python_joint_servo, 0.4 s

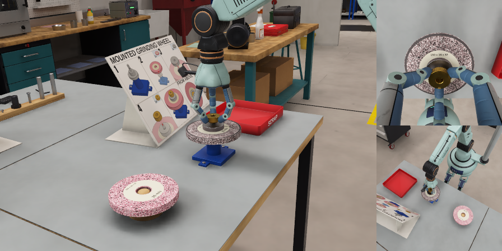R joints 6 17 92 1 60 118, 488 -54 119, 1 0 -100, -57 -82 0, 30, tips 0 -23 146, 20 13 146, -20 11 145. Torso joints 207. Base. Camera 94 827 476, 44 -82 -37, -89 -45 -5
arm.servo_j([0.109, 0.300, 1.604, 0.018, 1.054, 2.062])
arm.gripper.move(0.030)
arm.move_thumb(0.000, -0.023, 0.146)
arm.move_index(0.020, 0.013, 0.146)
arm.move_middle(-0.020, 0.011, 0.145)
torso.move(0.207)
base.move(0.000, 0.000, 0.000)

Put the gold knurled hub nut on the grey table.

arm.servo_j([0.111, 0.296, 1.607, 0.023, 1.052, 1.149])
arm.gripper.move(0.015)
arm.move_thumb(0.000, -0.003, 0.137)
arm.move_index(-0.003, -0.003, 0.132)
arm.move_middle(0.002, -0.001, 0.133)
